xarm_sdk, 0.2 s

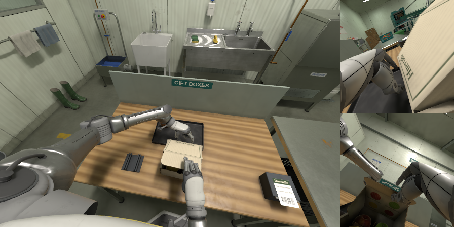R 357 12 236, 84 29 -46, 46 5 88, 16, tips 15 29 134, 16 75 135, 7 46 80, -11 43 71. L 564 27 70, -23 -34 -91, -7 94 -34, 35, tips 13 -16 134, 16 -86 136, 6 -47 81, -11 -43 71. Camera 132 20 779, 66 17 -73, 24 -97 0
right.set_servo_cartesian([357.1, 12.4, 236.0, 117.3, -5.5, 106.5])
right.set_gripper_position(129)
right.move_thumb(14.9, 28.7, 134.4)
right.move_index(16.3, 74.8, 135.0)
right.move_middle(7.0, 46.5, 79.5)
right.move_ring(-10.8, 43.2, 71.1)
left.set_servo_cartesian([563.6, 26.8, 70.2, -159.8, -14.1, 178.9])
left.set_gripper_position(285)
left.move_thumb(12.9, -15.7, 134.0)
left.move_index(15.9, -86.1, 135.6)
left.move_middle(6.3, -47.1, 80.6)
left.move_ring(-10.7, -43.4, 71.1)

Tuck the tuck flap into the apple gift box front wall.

right.set_servo_cartesian([354.3, 12.6, 235.9, 115.3, -5.4, 106.7])
right.set_gripper_position(104)
right.move_thumb(14.9, 28.7, 133.4)
right.move_index(16.3, 71.6, 135.0)
right.move_middle(6.9, 46.7, 79.5)
right.move_ring(-10.8, 43.1, 71.2)
left.set_servo_cartesian([558.5, 26.5, 70.2, -159.8, -14.1, 178.9])
left.set_gripper_position(287)
left.move_thumb(12.4, -15.3, 134.5)
left.move_index(15.8, -86.3, 135.6)
left.move_middle(6.2, -47.1, 80.7)
left.move_ring(-10.7, -43.4, 71.2)
